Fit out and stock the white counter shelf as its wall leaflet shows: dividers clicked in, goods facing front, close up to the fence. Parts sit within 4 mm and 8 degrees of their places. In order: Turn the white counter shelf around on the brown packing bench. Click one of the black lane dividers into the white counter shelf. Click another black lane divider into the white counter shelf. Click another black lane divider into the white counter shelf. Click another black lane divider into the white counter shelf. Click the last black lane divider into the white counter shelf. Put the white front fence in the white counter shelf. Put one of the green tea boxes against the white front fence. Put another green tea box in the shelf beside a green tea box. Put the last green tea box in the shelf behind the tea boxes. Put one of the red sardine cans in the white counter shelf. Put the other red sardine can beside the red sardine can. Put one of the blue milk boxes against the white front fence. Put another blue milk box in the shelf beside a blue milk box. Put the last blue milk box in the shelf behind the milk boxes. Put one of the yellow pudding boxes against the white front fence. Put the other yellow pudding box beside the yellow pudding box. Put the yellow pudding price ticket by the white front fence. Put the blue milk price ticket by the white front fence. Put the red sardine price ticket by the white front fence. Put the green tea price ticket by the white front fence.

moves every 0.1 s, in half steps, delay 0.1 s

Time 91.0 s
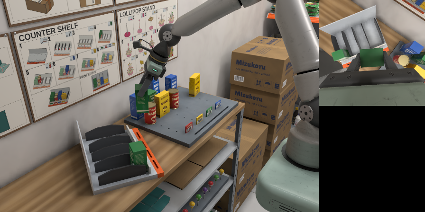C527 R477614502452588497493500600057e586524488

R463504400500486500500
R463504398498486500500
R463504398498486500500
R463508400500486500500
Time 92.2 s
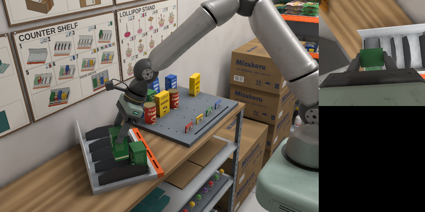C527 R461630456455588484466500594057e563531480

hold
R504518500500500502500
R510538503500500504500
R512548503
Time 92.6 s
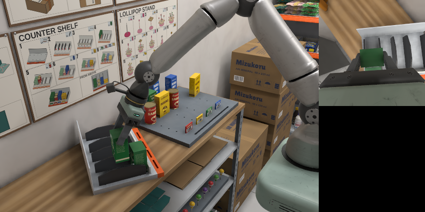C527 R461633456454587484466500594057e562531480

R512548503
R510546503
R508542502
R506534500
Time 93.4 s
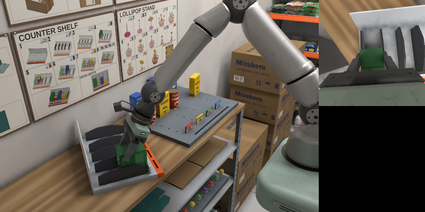C527 R464648457454587483466500594057e556536480

R500502500500500500510
R500502500500500500508
hold
hold
R500486500
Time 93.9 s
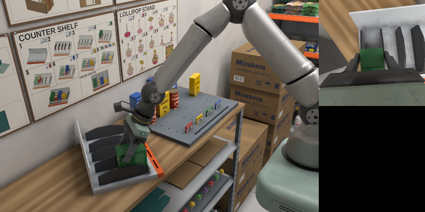C527 R464649457454587483466500594065e556536481

R500466500
R500448502
R500438504e533482512
R501430516500502498500
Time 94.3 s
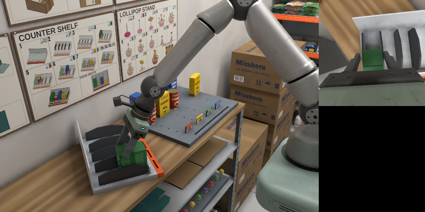C527 R464642457454587483466500594065e560533481

R506426538500506498500
R509430563500514496513
R512446583502522492500
R513460595502526492500
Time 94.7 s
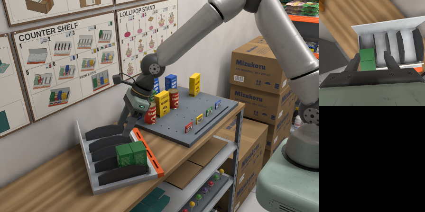C527 R466626465454588486471500596069e569528483

R515472599500524492500
R517478603500522494500
R515486603502520494500
R517490603500520494500
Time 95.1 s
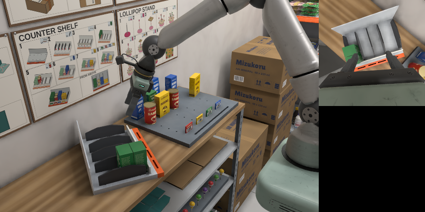C527 R469619487458590495489500599078e575526485

R517494603500518494500
R516496605500518494500
R515496603500520494500
R517498603500520494500
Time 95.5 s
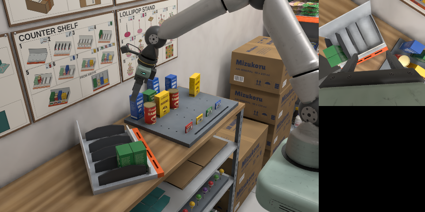C527 R472617510462592501504500600078e576529490

R517498603500518494500
R517500603500518494500
R517504603500520494500e492532538
R517510601498520494500
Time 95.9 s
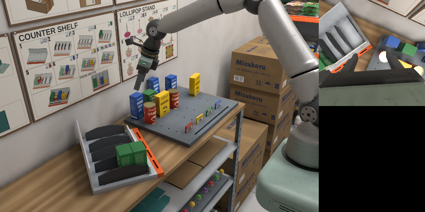C527 R476617533467594506518500598078e575534496

R517516601498522494500
R517524599498524494500
R517536595498528492500
R516550585496532492500
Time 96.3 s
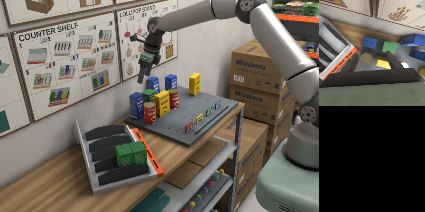C527 R480620555473596510534500594078e571543505

R511562565496532492500
R510564545496530492500
R505556522496524494500
R502538508498514496500
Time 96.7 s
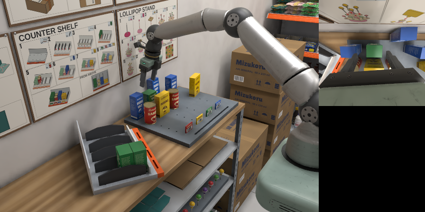C527 R482631569481597512553500585078e564556511

R500516502
hold
hold
R500520500
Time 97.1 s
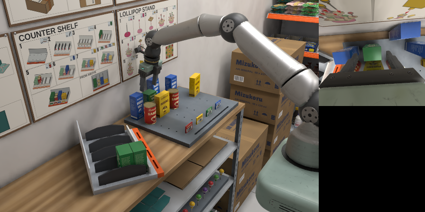C527 R483638571484598512561500579078e562559511

R500538500502502502500
R498546500
R500540500500500500500
R500528500
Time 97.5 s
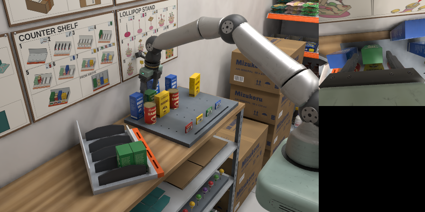C527 R483645571484598513561500579078e561560512

R500514502
hold
R500502500
R500500500500500500473
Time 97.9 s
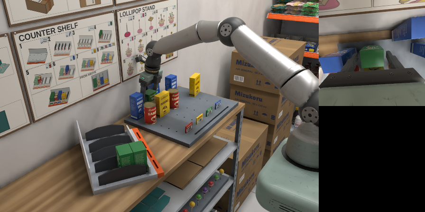C527 R483649571484598513561500579078e561562513

hold
hold
hold
R500496500
R500476500500498500494
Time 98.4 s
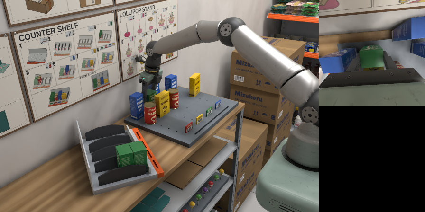C527 R483649572484598513561500579057e561562513

R500450500500494500500
R500422500500490500500
R500404498500486500500
R500396498500484500500
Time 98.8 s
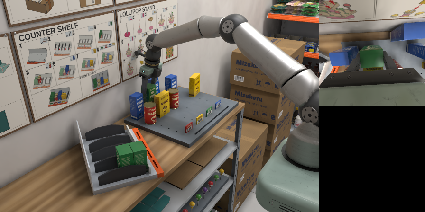C527 R483639572483598512558500582057e562559511

R498398496500482500500
R495408486500482500500e508484492
R490420467500480500500e507478488
R485448441500480500500
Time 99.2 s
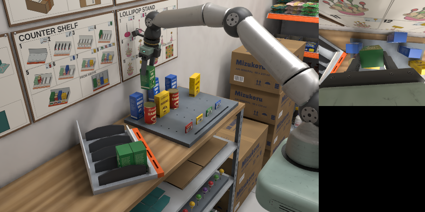C527 R482616570482598510546500589057e564553509

R476476417500482500500
R473496404500482500500
R473502400498482500500
R473506398498482498500
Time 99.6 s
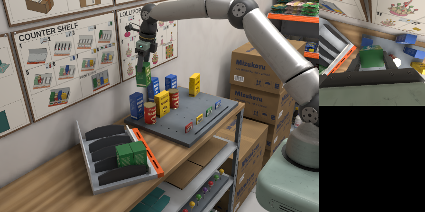C527 R477610553480598508533499594057e566544502

R473506400500484498500
R471506400500484500500
R473506398500482500500
R473506398498482500500
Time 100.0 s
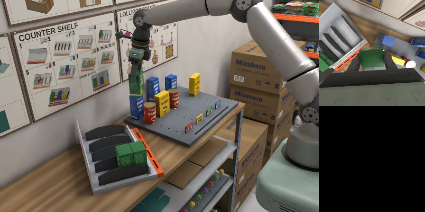C527 R471611531480598505520499598057e566538495

R473506398498482500500e491488476
R473506400500484500500e489492477
R473506400500484500500
R473506398500482500500
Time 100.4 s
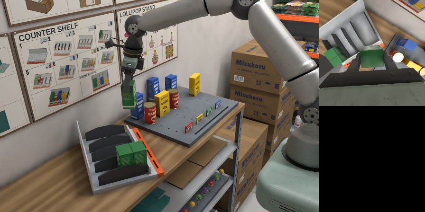C527 R466612511480598502508500600057e564535488

R473506400500482500500
R473506400500482500500
R471506400498482500500
R473506398498484500500
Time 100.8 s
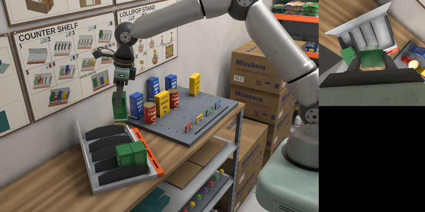C527 R460614486480598499493499600057e559534482

R473506398500484500500
R473510400500482500500
R475520409500480500500
R482546429500480500500
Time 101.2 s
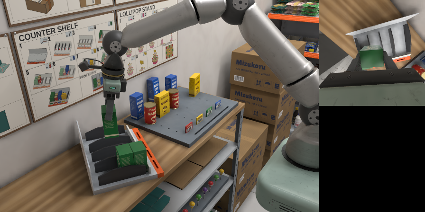C527 R454615466480598497482500598057e552536475

R488566453500482502500
R493564478500486502500
R498546494500492500500e485522513
R502524500500496500500e493514512
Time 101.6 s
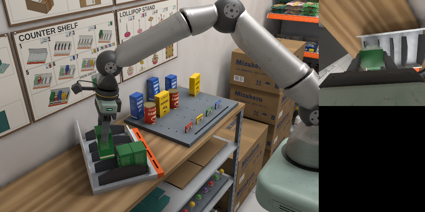C527 R451628452481598494467499594057e546541472

R500508502e500504504
hold
hold
R506518502
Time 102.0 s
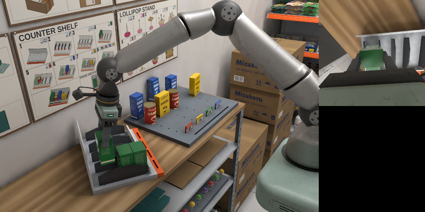C527 R451631452481598494465499594057e545543474

R510538503
R510548503
R510548503
R510544501
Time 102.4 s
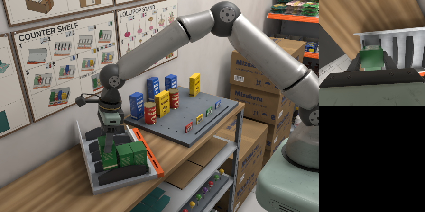C527 R452636453481598494465499594057e545544475

R508542500
R506536500
R504528502
hold
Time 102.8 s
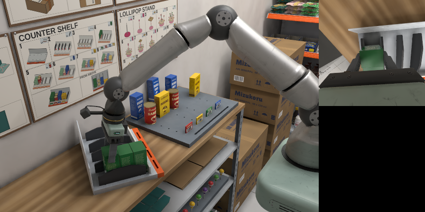C527 R454647453481598494465499594057e543547475

R500502500
R500502500500502500500
hold
hold
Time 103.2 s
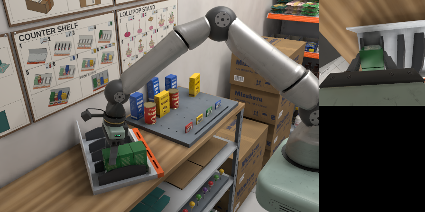C527 R454649453481598494466500594057e542547475

R500502500500500500515
hold
hold
hold
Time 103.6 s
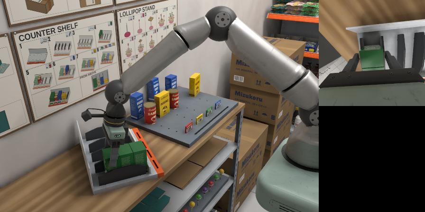C527 R454649453481598493466500594072e542547475

R498494500
R498478500
R500456500
R502440504500502498500
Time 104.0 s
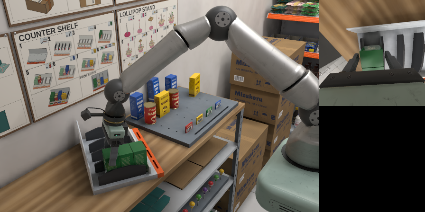C527 R454647453481598493466500594072e543547475

R503432510500504498500
R512430535500506496500
R523436561502510496500
R528456584502510496500
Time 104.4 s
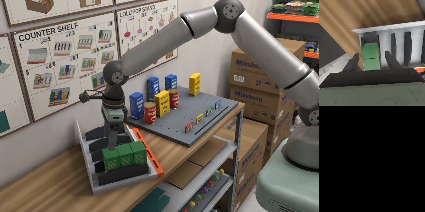C527 R455633457482598494469500595072e548541475

R531476592500508496500
R533492598500506496500e532494544
R533502600500506498500
R533510600500506498500
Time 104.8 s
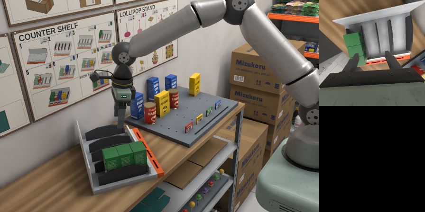C527 R462626476484599496475500597072e556537482

R535514596500506498500
R535516596500504498500
R533518598502504498500
R531518598502504498500
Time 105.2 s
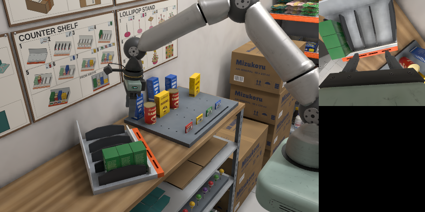C527 R470629498485599497479500598072e562538491

R531520596500504498500
R533522598500504498500
R533522596500504498500
R533522596500506498500e516530541
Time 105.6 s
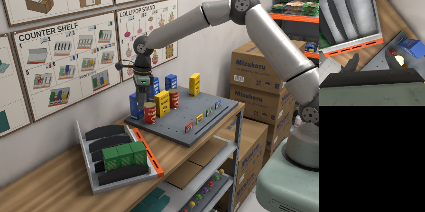C527 R476633517487599498482500598072e565542499

R531524592502508496500e512532539
R526526571502508496500
R516522547500508498500
R509512524500506498500
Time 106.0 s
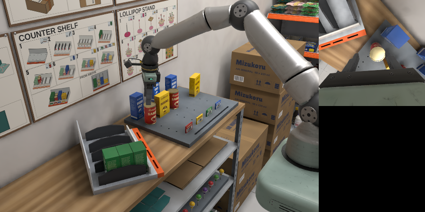C527 R483638539489599499487500599072e568548507

R503504510
R500500500
hold
R500502500
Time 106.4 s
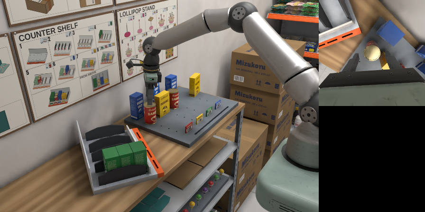C527 R484640542490599499489500599072e567550508

R500518500500498500500
R498536500500496502500
R498542500
R500540500
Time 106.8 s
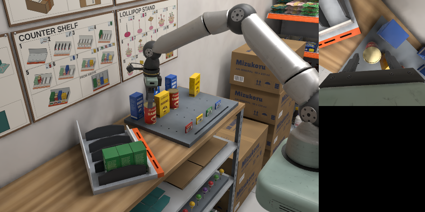C527 R484645542489599499488500599072e567551509

R500528500
R500516500
hold
hold
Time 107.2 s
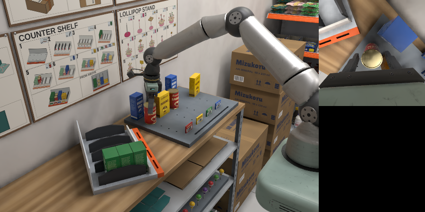C527 R484651542489599499488500599072e566554510

R500500500500500500472
hold
hold
hold
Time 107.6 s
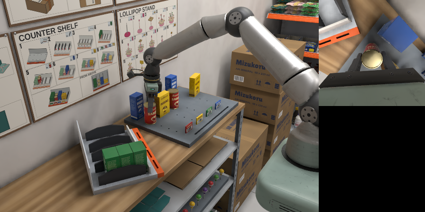C527 R484651542489599499488500599052e566554510

R500496500
R500480498500496500500
R500462496500488500500
R497454486500478500500
R493452474500470500500
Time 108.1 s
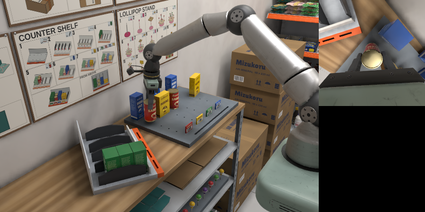C527 R484645541489599498481500598052e567552510

R488456457500466500500
R485462439500464500500
R480468423500464500500
R479474413500466500500
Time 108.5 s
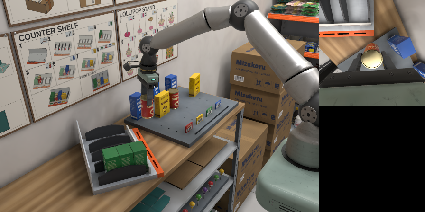C527 R482637533490599496459500591052e568548507

R477480407500470500500
R475484403500472498500e485488475
R475488401500474500500
R475490401500476500500
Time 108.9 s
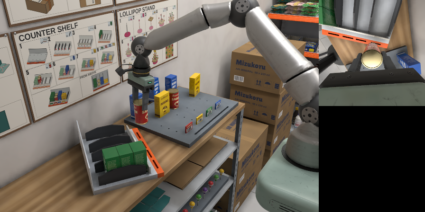C527 R476632509492599494437500577052e565544501

R475492401500476500500
R475494403500474500500
R479498411500470500500
R482500421498468500500
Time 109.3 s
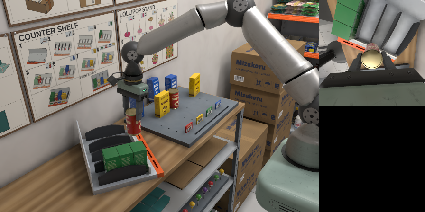C527 R471631488493599493423499563052e561542494

R487506443498466500500
R492508466500468500500
R497506484500480500500
R498500496
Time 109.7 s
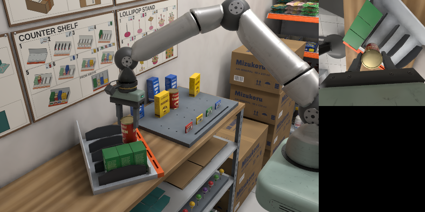C527 R468632477495599491411500545052e556544492

hold
hold
R502518498
R504538498
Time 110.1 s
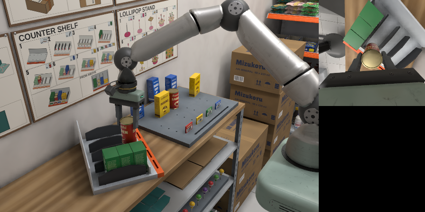C527 R468633477496599491409500542052e556544492

R502548500e489520513
R502548500
R502544500
R502540500
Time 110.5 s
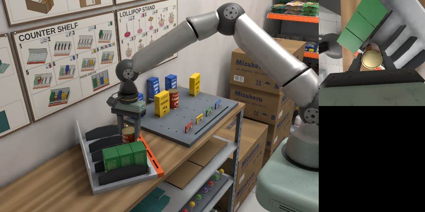C527 R469644476496599491409500542052e553548494

R502534500
R504526500
R502512500
hold
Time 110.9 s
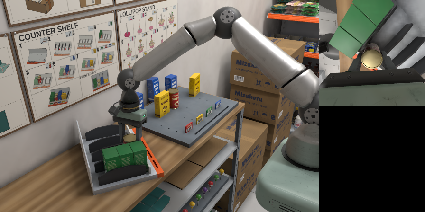C527 R469651476496599491409500542052e551551495

hold
R500500500500500500510
R500500500500500500507
hold
hold
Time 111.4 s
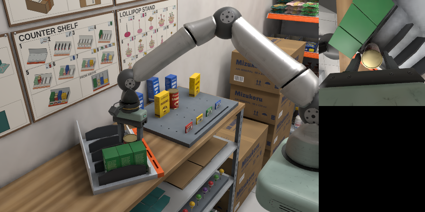C527 R469651476496599490409500542059e551551495

R500490500
R500468500
R502452504502502500500
R504450508500506500500
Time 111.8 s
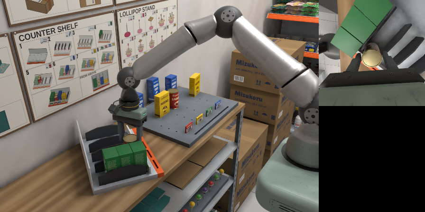C527 R469649476496599490409500542059e552550495

R511458525500514500500
R521466551500526500500
R530472572500532500514
R536478584500530500500
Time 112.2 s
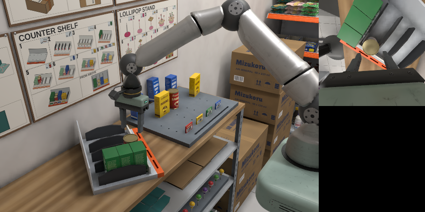C527 R472638482494599492415499552059e558544494

R537482590500526500500e545490526
R539484594500524500500
R539484596500522500500
R539486594500518500500
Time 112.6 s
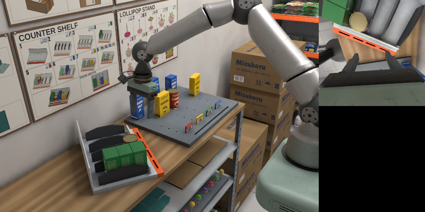C527 R479634500493599493426499567073e568541499

R541490594500518498500
R541490594500520498500
R539490594500522500500
R539492596500522500500
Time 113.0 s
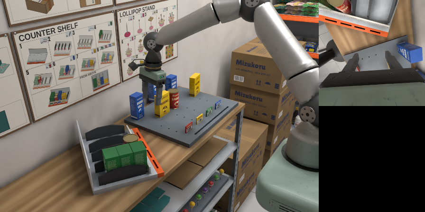C527 R489631523492600494439500579073e575540504

R541494594500520500500
R539494594500520500500e524516529
R541496596500522500500e520520529
R541502596500526500500e515522527
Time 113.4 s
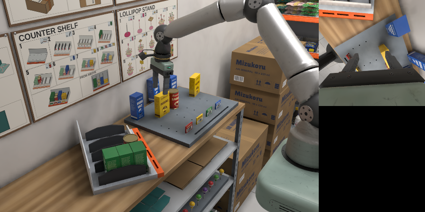C527 R498629544491599495452500588073e580543510

R539508592502528500500e511526527
R537514592502530500500
R536522584500534500500
R529532566500536500500
